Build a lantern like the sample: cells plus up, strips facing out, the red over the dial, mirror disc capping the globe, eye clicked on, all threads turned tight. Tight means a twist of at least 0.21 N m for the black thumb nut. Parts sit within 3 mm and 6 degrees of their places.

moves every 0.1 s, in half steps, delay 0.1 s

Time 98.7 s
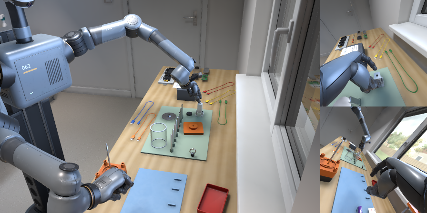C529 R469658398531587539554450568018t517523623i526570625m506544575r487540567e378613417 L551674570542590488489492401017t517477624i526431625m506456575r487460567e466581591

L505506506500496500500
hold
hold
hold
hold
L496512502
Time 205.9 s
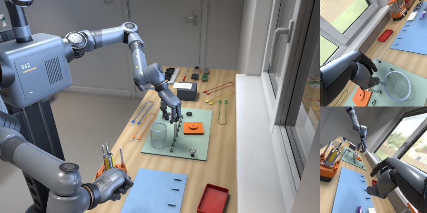C529 R469657398531587539554450568018t517523623i526570625m506544575r487540567e379612417 L511666510500600500422500562017t517470623i525436625m506437625r487460566e459593607

L514508511501488497500
hold
L498500501500500500500
hold
hold
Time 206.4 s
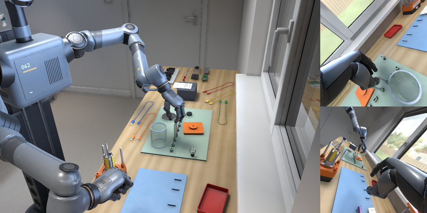C529 R469657398531587539554450568018t517523623i526570625m506544575r487540567e379612417 L514667512500600500417500556017t517470623i525436625m506437625r487460566e459595607

L502510499
L502522499
L501532502
L501534502
L500528500
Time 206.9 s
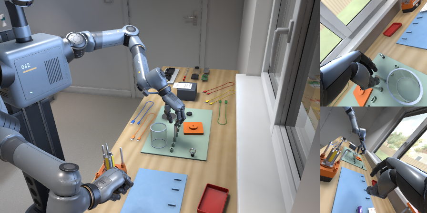C529 R469657398531587539554450568018t517523623i526570625m506544575r487540567e379612417 L515673512500600500417500556017t517470623i525436625m506437625r487460566e460597606

L498522501e504506494
hold
hold
L500500500
Lt500498500i500503500m500503500
Lt500496500i500505500m500505500
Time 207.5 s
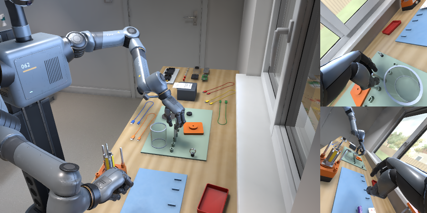C529 R469657398531587539554450568018t517523623i526570625m506544575r487540567e379612417 L515676512500600500417500556017t517470623i525436625m506437625r487460566e460599605

Lt500496500m500505500
Lt500496500i500505500m500505500
Lt500496500i500505500m500505500
Li500505500m500505500
Lt500496500i499506500m500505500
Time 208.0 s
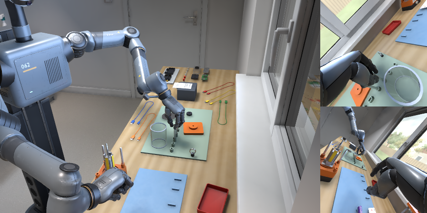C529 R469657398531587539554450568018t517523623i526570625m506544575r487540567e379612417 L515676512500600500417500556004t517464623i524444625m506444625r487460566e460599605

Lt500496500m500504500
Lt500498499i500501499m500501499
Lt501495498i500502498m500502498r500500498
Lr500500497
Lt500494498i500503499m500504498
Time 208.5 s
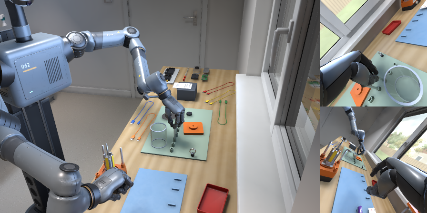C529 R469658398531587539554450568018t517523623i526570625m506544575r487540567e379612417 L515676512500600500417500556000t517462623i524447624m506447624r487460565e460599605

Li500504499m500504499r500500497
Lr500500497
hold
L500498500r500499498
L500488500
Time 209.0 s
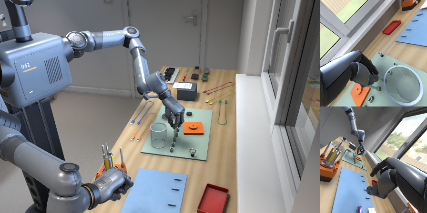C529 R469657398531587539554450568018t517523623i526570625m506544575r487540567e379612417 L515676512500600500417500556000t517462623i524448624m506447625r487460561e460599605

L500474500
L500460500r500499498
L496454495500502500500
L483458470500512500500
L468468442500522500500
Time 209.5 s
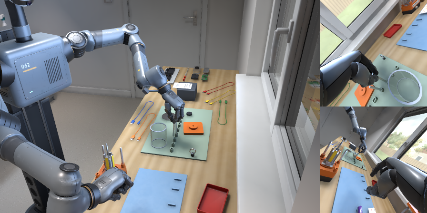C529 R469657398531587539554450568018t517523623i526570625m506544575r487540567e380612417 L513667510500600500419500559000t517462623i524448624m506447625r487458558e460595606

L458476423500532500500
L452478414501536502500
L450480411500538500500e526506452
L448482412500538500500e527504445
L446484413500538500500e525506441
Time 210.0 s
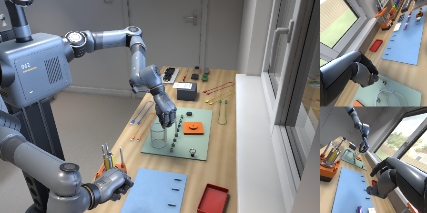C529 R469658398531587539554450568018t517523623i526570625m506544575r487540567e379612417 L502662490500600500440500580000t517462623i524448624m506447625r487458558e464596597

L446484413498538501500
L446484411498540501500
L445486413500540500500
L443486414500540500500
L443486414498538501500
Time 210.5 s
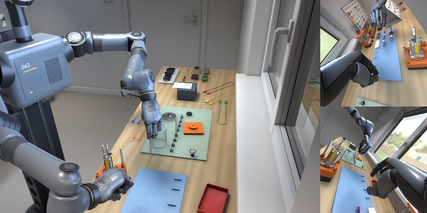C529 R469658398531587539554450568018t517523623i526570625m506544575r487540567e379612417 L487658466500600501472499596000t517462623i524448624m506447625r487458558e470598580

L441486415498540501500e507496423
L440488418500540500500
L437488420499540498500
L431490422498540501500
L428492435498540501500
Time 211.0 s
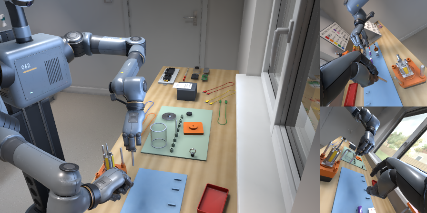C529 R469658398531587539554450568018t517523623i526570625m506544575r487540567e379613417 L470655443500600501509499600000t517462623i524448624m506447625r487458558e472599559

L430492452500536500500
L446498480500524500500
L463500502498512501500
L483500511
hold
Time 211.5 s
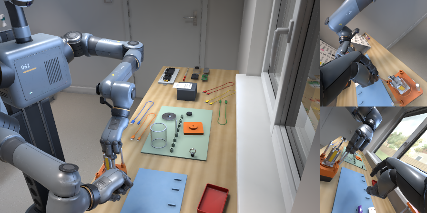C529 R469658398531587539554450567018t517523623i526570625m506544575r487540567e379613417 L456654436500600500532500595000t517462623i524448624m506447625r487458558e469600547

hold
hold
hold
hold
hold
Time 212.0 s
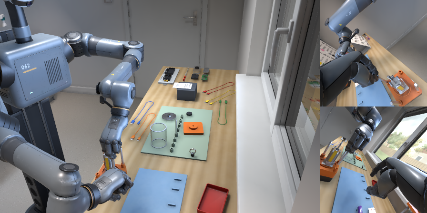C529 R469658398531587539554450568018t517523623i526570625m506544575r487540567e379613417 L456654436500600500532500595000t517462623i524448624m506447625r487458558e470600548

L500500500499500498500
L497500499496500495500
L497500499493500495500
L498500501492500497500e503498510
L498502501495500498500
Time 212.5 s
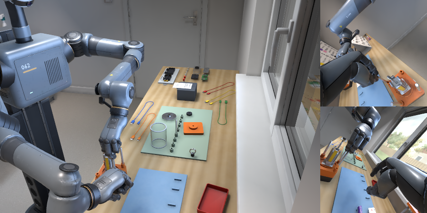C529 R469658398531587539554450568018t517523623i526570625m506544575r487540567e379613417 L456654436502600496532503595000t517462623i524448624m506447625r487458558e470601549

L498506501
L500510500
L500512500
L500512500
L500510500
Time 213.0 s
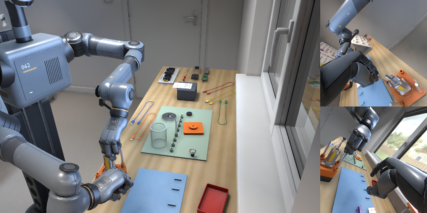C529 R469658398531587539554450568018t517523623i526570625m506544575r487540567e379612417 L456656436503600495532504595000t517462623i524448624m506447625r487458558e470601550

L500508500
L498510501
L498510501
L500510500
L500510500
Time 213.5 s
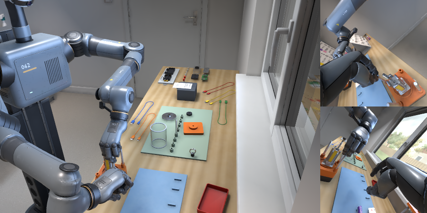C529 R469658398531587539554450568018t517523623i526570625m506544575r487540567e379612417 L456659436503600495532504595000t517462623i524448624m506447625r487458558e470603550

L500512500
L500510500
L500510500
L498510501
L499510503
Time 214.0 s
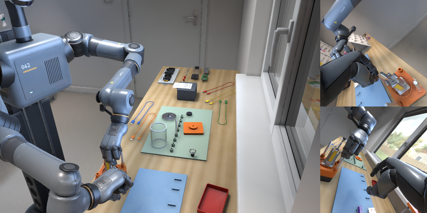C529 R469658398531587539554450568018t517523623i526570625m506544575r487540567e379612417 L456662436503600495532504595000t517462623i524448624m506447625r487458558e469604549

L500510500
L500510500
L498508501
L500498500
hold
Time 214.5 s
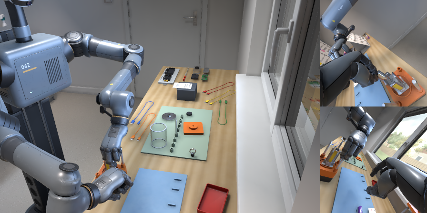C529 R469657398531587539554450568018t517523623i526570625m506544575r487540567e379612417 L456663436503600495532504595000t517462623i524448624m506448625r487458558e469605549

hold
hold
hold
hold
L498500501t500496499i500501500m500502499r500500501
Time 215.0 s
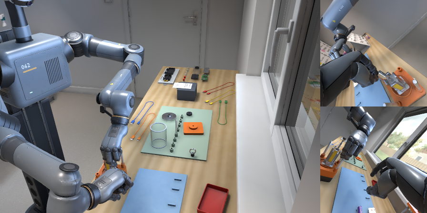C529 R469657398531587539554450568018t517523623i526570625m506544575r487540567e379612417 L456663436503600495532504595000t517462623i524448624m506448625r487458558e469605549

Lt500501500i500496500m500497499r500501504
Lt500506501i501491501m500491500r500502507
Lt500508501i501489501m500490500r500502507
Li501490500m500491500r500500505
Lt500504500i500496500m500496500
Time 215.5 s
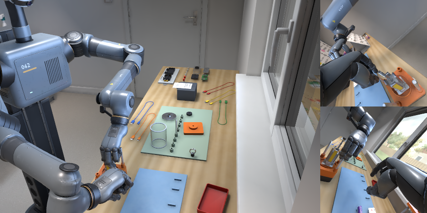C529 R469657398531587539554450568018t517523623i526570625m506544575r487540567e379612417 L456663436503600495532504595012t517467624i525439625m506439625r487460566e469605549

hold
hold
hold
hold
L501486502
